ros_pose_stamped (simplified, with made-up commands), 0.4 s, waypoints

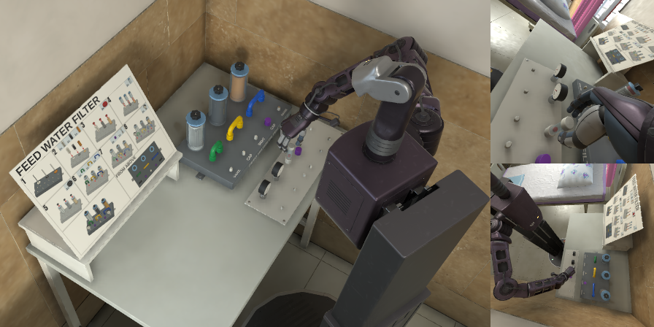R 431 -156 83, 0 0 -100, 11 99 0, 34, tips 12 16 105, 20 63 106, 6 63 106, -8 34 55, -18 33 50. Base. Camera -347 673 1475, 46 -39 -80, -57 -82 7
pose: {position: {x: 0.4310, y: -0.1564, z: 0.0825}, orientation: {x: -0.054, y: -0.999, z: 0.000, w: 0.001}}
gripper: {position: 0.0338}
thumb: {thumb_x: 0.0124, thumb_y: 0.0163, thumb_z: 0.1047}
index: {index_x: 0.0196, index_y: 0.0629, index_z: 0.1056}
middle: {middle_x: 0.0056, middle_y: 0.0626, middle_z: 0.1056}
ring: {ring_x: -0.0080, ring_y: 0.0339, ring_z: 0.0550}
little: {little_x: -0.0177, little_y: 0.0325, little_z: 0.0497}
base: {forward: 0.0000, left: 0.0000, turn_left: 0.000}

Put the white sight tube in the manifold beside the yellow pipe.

pose: {position: {x: 0.4312, y: -0.1564, z: 0.0825}, orientation: {x: -0.054, y: -0.999, z: 0.000, w: 0.001}}
gripper: {position: 0.0158}
thumb: {thumb_x: 0.0125, thumb_y: 0.0250, thumb_z: 0.1047}
index: {index_x: 0.0196, index_y: 0.0521, index_z: 0.1057}
middle: {middle_x: 0.0056, middle_y: 0.0518, middle_z: 0.1057}
ring: {ring_x: -0.0081, ring_y: 0.0339, ring_z: 0.0551}
little: {little_x: -0.0175, little_y: 0.0333, little_z: 0.0493}
base: {forward: 0.0000, left: -0.0001, turn_left: 0.000}
